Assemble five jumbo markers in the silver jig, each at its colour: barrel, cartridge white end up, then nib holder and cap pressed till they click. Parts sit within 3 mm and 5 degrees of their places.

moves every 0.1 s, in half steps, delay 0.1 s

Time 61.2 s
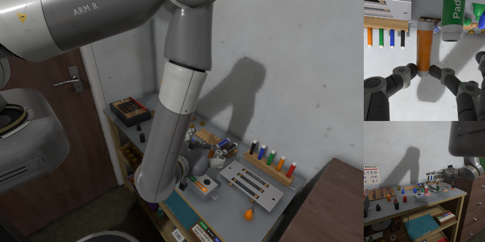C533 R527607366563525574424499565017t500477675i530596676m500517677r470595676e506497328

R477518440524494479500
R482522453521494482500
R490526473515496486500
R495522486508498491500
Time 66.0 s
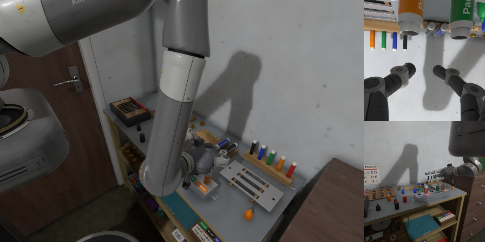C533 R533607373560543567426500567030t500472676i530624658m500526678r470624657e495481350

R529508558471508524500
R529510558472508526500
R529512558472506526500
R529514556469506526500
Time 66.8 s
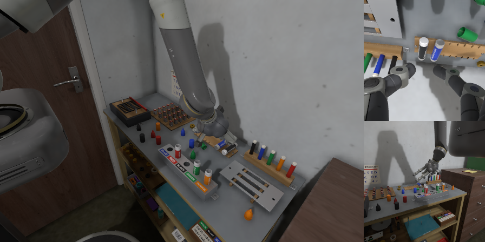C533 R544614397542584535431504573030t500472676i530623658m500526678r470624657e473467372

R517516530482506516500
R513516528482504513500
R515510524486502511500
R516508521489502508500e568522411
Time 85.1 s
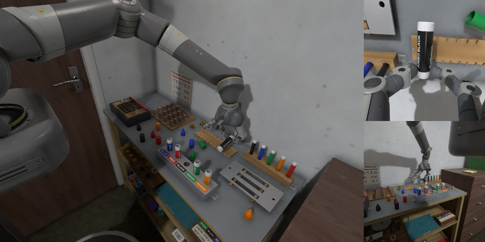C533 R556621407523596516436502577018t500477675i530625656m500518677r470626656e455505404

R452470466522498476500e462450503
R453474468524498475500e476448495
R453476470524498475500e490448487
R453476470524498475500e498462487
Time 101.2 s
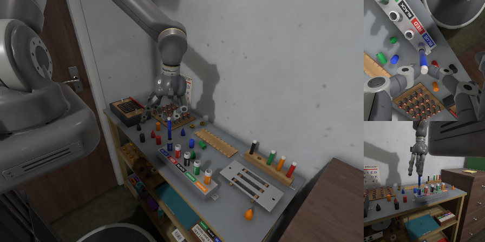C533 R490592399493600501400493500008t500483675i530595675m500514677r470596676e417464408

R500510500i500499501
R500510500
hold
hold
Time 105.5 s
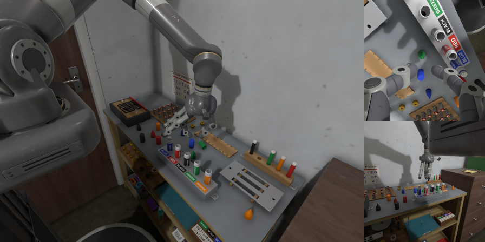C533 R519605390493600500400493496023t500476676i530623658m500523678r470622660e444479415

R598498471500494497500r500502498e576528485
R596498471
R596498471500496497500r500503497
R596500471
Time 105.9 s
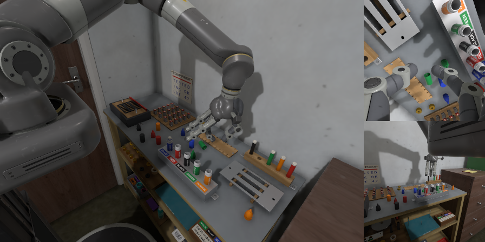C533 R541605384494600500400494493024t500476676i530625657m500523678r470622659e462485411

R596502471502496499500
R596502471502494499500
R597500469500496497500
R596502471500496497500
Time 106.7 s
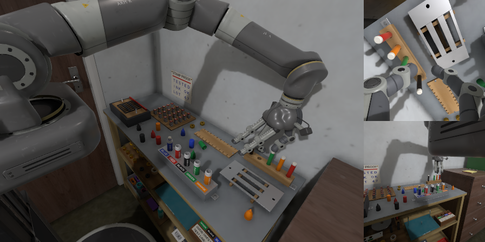C533 R587606370494600499401494485024t500476676i530625657m500523678r470622659e500502387

R586510475
R577512479500498497500
R555516484
R533516490
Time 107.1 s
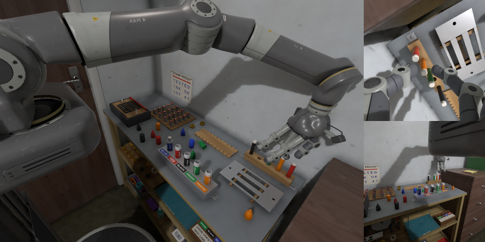C533 R603609365495600498402494484024t500476676i530625657m500523678r470622659e512514371

R516508498503498498500
hold
hold
hold
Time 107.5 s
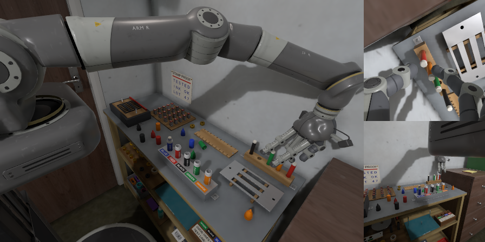C533 R605610365495600500402495483024t500476676i530625657m500523678r470622659e513516368

R500512503
R500522503
R501524502
R501520502
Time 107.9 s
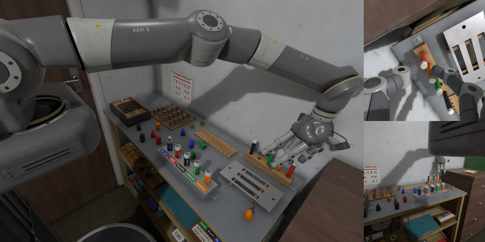C533 R605613365495600500402495483024t500476676i530625657m500523678r470622659e513517368

R499518498
R499514498
hold
hold
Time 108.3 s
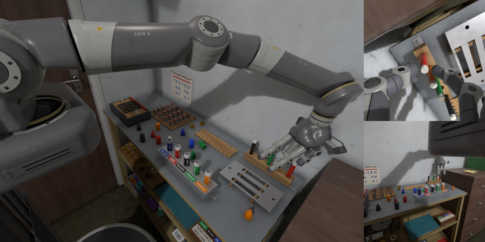C533 R605617365495600500402496483024t500476676i530625657m500523678r470622659e513520368

hold
R500500500
Rt500504500m500495500r500502498
hold
Rt500505500m500494500
Rt500505500m500494500r500503497
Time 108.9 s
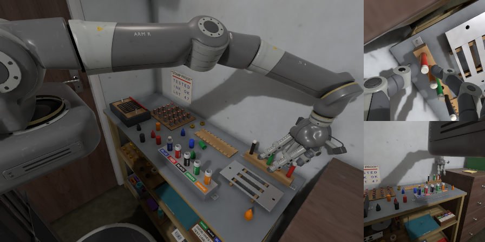C533 R605617365496600500402496483017t500479676i530625657m500519678r470621660e513520368

Rt500504500m500494500
Rt500499500m500498500
Rt500505498i500499501m500491496r500502498
Rt500511495i500495504m500482491r500499501
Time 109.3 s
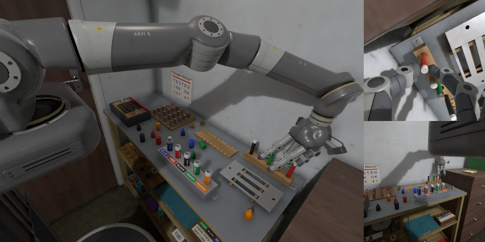C533 R605617365496600500402496483012t500481676i530625657m500516679r470621660e513520368

R500498500t500517493i500491507m500476488r500495504
R500484500i500492507r500493506
R498466501i500492506r500492506
R491444502i500492506r500493505
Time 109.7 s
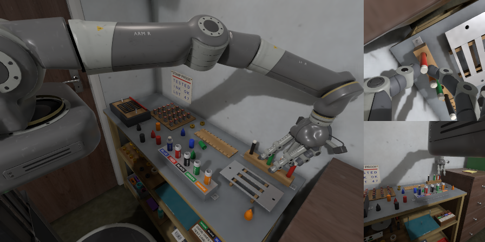C533 R605614365496600500402496483009t500482675i530617664m500514677r470615665e513517368

R481434504i500492506r500495503
R458446511i500492505
R434468515498500501500e451448574
R419478519i500498501r500504498e439452581
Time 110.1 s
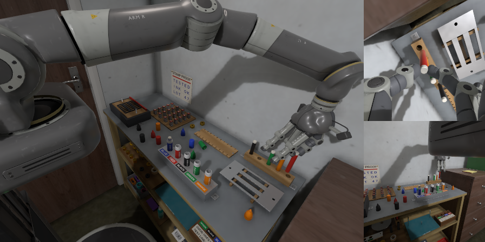C533 R598602367496600500402496483008t500482675i530607671m500514677r470604673e505504380

R408480521i500496502e429444576
R398482521i500495503
R397484523
R398486524i500496502r500499500
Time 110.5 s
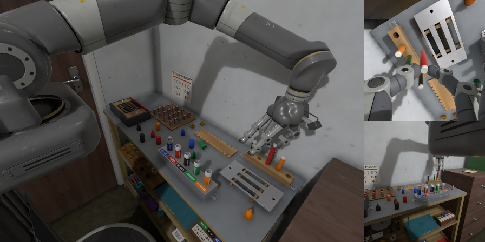C533 R580599371496600500402496483008t500482675i530603673m500514677r470607671e493495393

R398486524
R398486521r500497501
R398488521i500498500r500495503e417466540
R398488524i500498501r500494503
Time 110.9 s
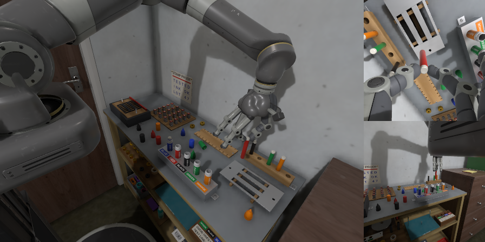C533 R555595376496600500402496483008t500482675i530599675m500514677r470605671e470482406

R398488524i500497501r500494503
R398490521
R398490521i500497501r500496502
R398490524
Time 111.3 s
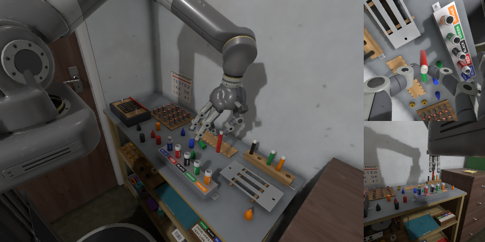C533 R532593381496600500402496483008t500482675i530595676m500514677r470599675e451474410

R398492524e406474508
R401492522
R410494520
R426498515
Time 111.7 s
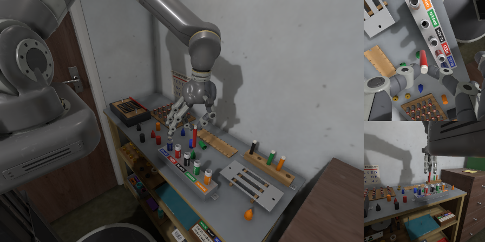C533 R509591386496600499402496483008t500482675i530594676m500514677r470596676e430467410

R448500511
R469502508
R488502504
hold
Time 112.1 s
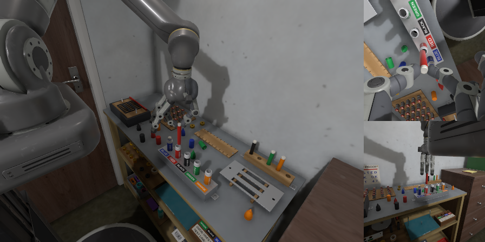C533 R499591389496600499402496483008t500482675i530594676m500514677r470596676e423465409

hold
R500504500t500519492i500501499m500473487
R497508500t500528485i500503499m500459475r500500499
R498510501t500531483i500502499m500456471
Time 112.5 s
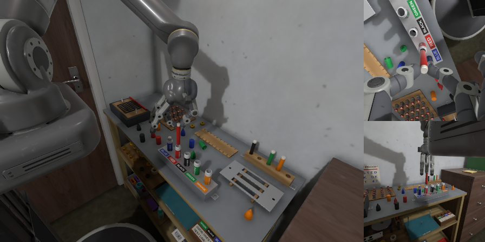C533 R499592389495600499402495483008t500483675i530594676m500514677r470596676e424466409

R500512500i500501500m500455471r500499500
R502510499i500498501
R502508499
R500506500
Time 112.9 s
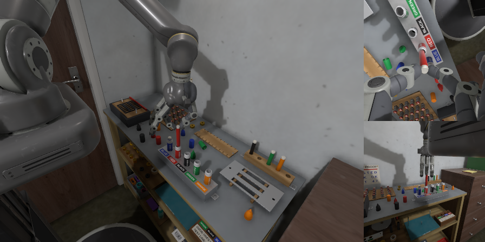C533 R499594389495600499402495483007t500484674i530596676m500514677r470595676e425467410

hold
hold
hold
R500494500
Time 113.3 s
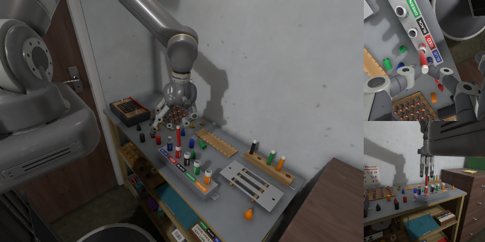C533 R499594389496600499402496483007t500484674i530595676m500514677r470595676e425467410

R499488498
R497490500
hold
R497502500
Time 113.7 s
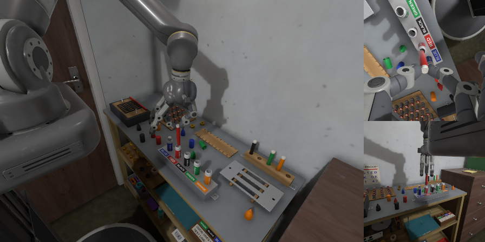C533 R498592389495600499402495483007t500484674i530595676m500514677r470595676e424466409

R499508498
R500510500
R500508500e499510508
R500504500
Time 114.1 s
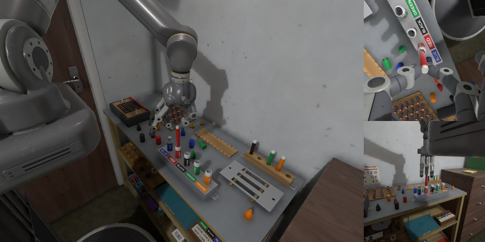C533 R498594389495600499402495483007t500484674i530595676m500514677r470595676e424467410

R500502500
hold
hold
R500506500
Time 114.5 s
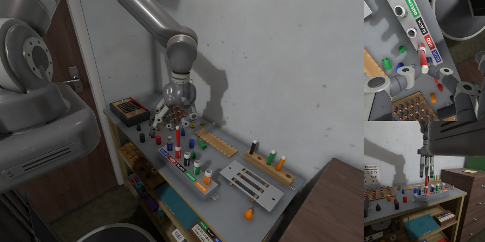C533 R498594389495600499402495483007t500484674i530595676m500514677r470595676e424468411

R500514500
R500528500
R500544500
R500554500
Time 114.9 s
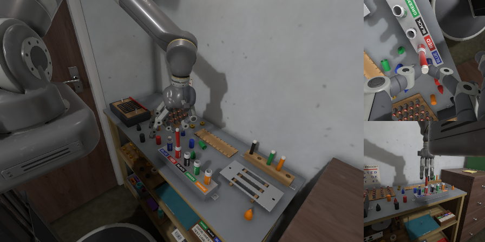C533 R498599389495600499402495483007t500484674i530595676m500514677r470595676e426470413

R500560500
R500562500
R500560500e518544521
R498552501
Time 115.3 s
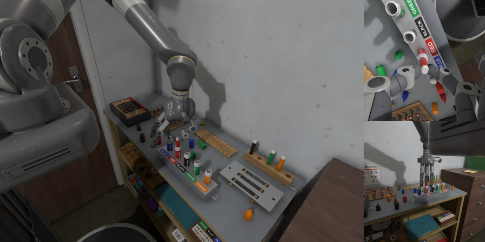C533 R498611389495600499402495483007t500484674i530595676m500514677r470595676e431478416

R498542501
R500530500
R500522500
R498518501
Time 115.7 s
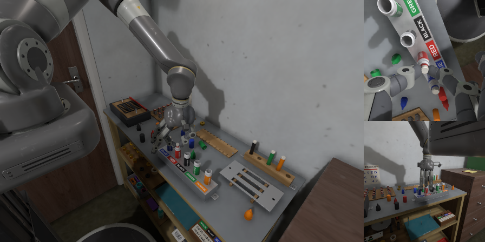C533 R498616389495600499402495483007t500484674i530595676m500514677r470595676e433482418

R497518500
R497520500
R497520500
R497520500
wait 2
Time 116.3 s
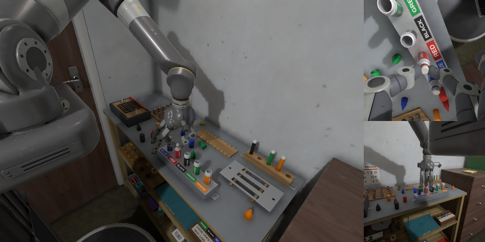C533 R499616389496600500402496483007t500484674i530595676m500514677r470595676e433482418

R497512500t500515494m500474488
R497504500t500501500m500499500
R497502500t500499500m500501500
Rt500498500m500502500
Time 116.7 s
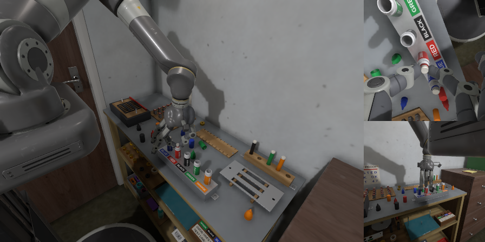C533 R498616389495600499402495483009t500483674i530595676m500515678r470595676e433482418

Rt500497500m500503500
Rt500497500
Rt500497500m500502500
hold
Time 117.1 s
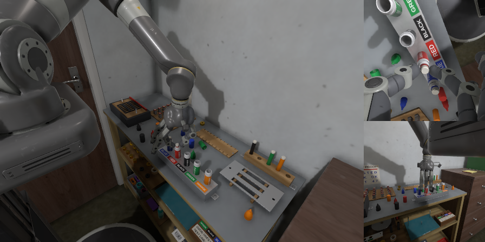C533 R498616389495600499402495483015t500480674i530595676m500519678r470595676e433482418

Rt500498499
R502498499
R503480500
R508460501500502500500t500500501i500507497m500502500r500507497
R534452502500504500500i500516491m500503500r500516492
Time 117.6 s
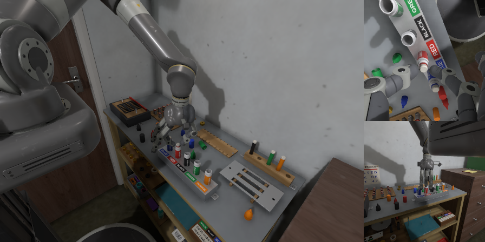C533 R499612389496600499402495483019t500478674i530596676m500519678r470596676e432478416

R566454505500504500500t500499502i500522486r500517491e530492493
R592468509500504500500t500498501i500519487r500516490
R603484507500506500500t500498501i500514490r500513491
R606492508500508500500i500508494r500510492
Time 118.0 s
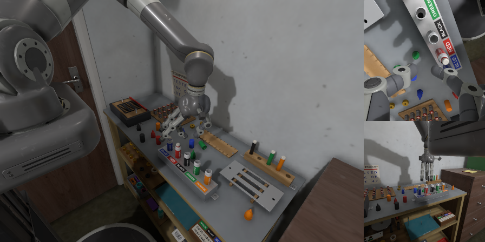C533 R517604390495600499401495487022t500477675i530619662m500522678r470616664e443479415

R606498508500506500500i500505496r500507494
R606502508500506497500i500503497r500505496
R604504509500508497500e573540487
R604508509502508499500e575542483
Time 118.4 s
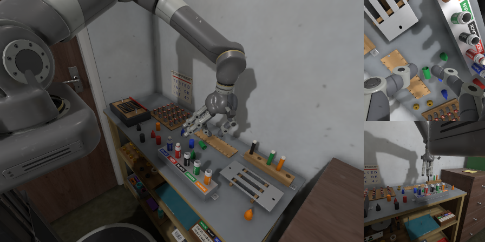C533 R541604392495600499400495493023t500476676i530623658m500522678r470623659e461486412

R604510509502506499500i500501499r500502498
R604512509502506499500
R603514507500506497500
R595514506500506497500
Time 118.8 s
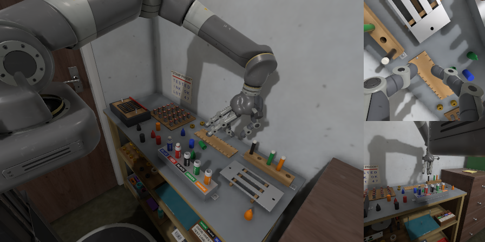C533 R565607394495600499400495498023t500476676i530624657m500522678r470624657e479496406

R583514507502504499500
R562512506
R541512504503502498500
R518508504
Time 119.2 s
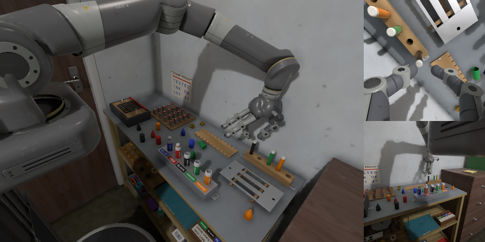C533 R579610395495600500400495500023t500476676i530624657m500522678r470625657e491504398

hold
hold
R498498501499500498500
hold
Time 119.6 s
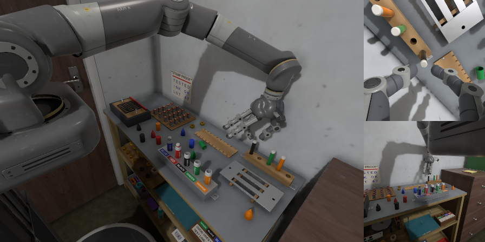C533 R580610395496600500400496500023t500476676i530624657m500522678r470625657e491504398

hold
R500510500
R501520502
R501524502
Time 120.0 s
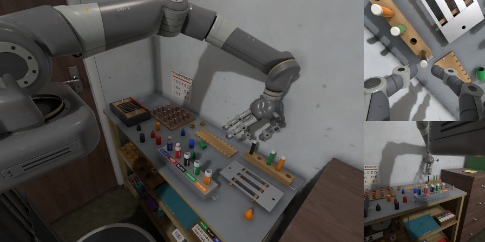C533 R579612396496600500400496500023t500476676i530624657m500522678r470625657e491505398

R500522500
R499518498
R500512500
R500506500
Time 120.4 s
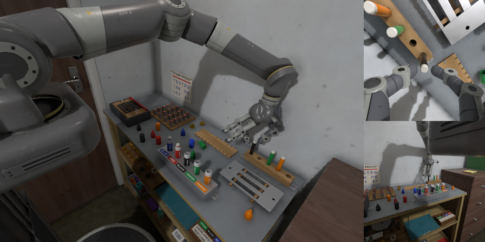C533 R580616396496600500400496500023t500476676i530624657m500522678r470625657e492508398

hold
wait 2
Rt500504500m500496500
hold
Rt500504500m500496500
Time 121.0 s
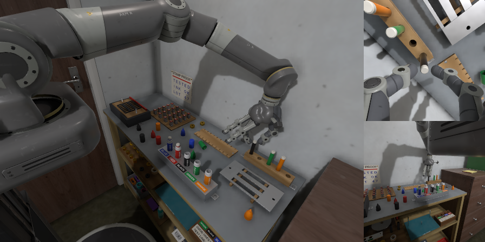C533 R580617396496600500400496500020t500477676i530624657m500521678r470625657e492508398

Rt500504500m500496500
Rt500504500m500496500
Rt500504500m500496500
Rt500500499m500499500
Rt500505498i500498503m500490496r500497503
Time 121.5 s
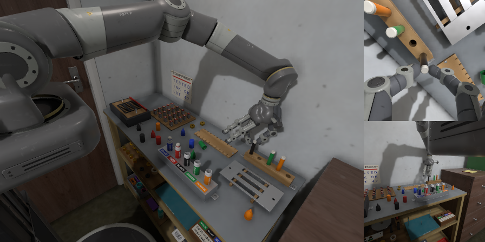C533 R580616396496600500400496500012t500482676i530624657m500517678r470625657e492508398

Rt500511495i500495504m500481491r500493506
Rt500515494i500493506m500476489
R500492500i500492506m500478490r500492506
R500476500t500515494i500492506r500492506
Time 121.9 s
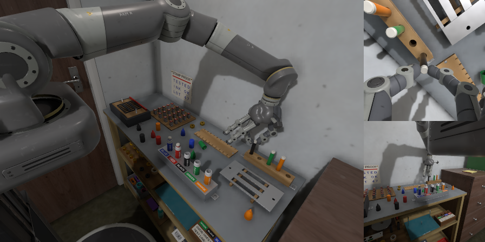C533 R580616396496600500400496500009t500482675i530618662m500514677r470618663e492508398

R497454500i500492506r500492506
R490434497i500492505r500492505
R466434491i500492505r500492505
R431448482i500492505r500492505e440442533
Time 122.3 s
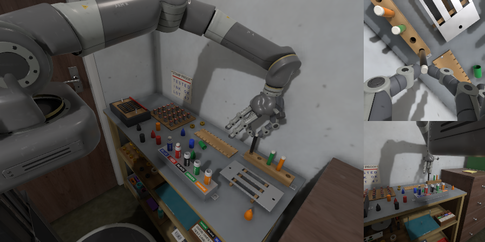C533 R578605395496600500400496500009t500483675i530609668m500514677r470609669e489502399

R406464478i500492505r500492505e426442538
R398472477i500492505r500493504e424446535
R398476474i500492504
R400482473
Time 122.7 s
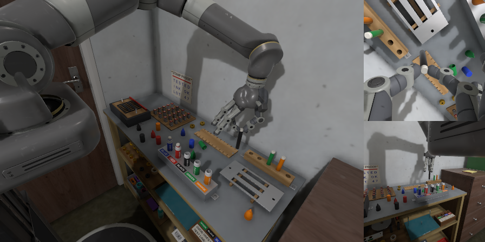C533 R555597389497600500400497500009t500483675i530599674m500514677r470600674e469485408

R398482474i500496502r500498501
R396482475
R395484474e424462509
R397486473e425466507
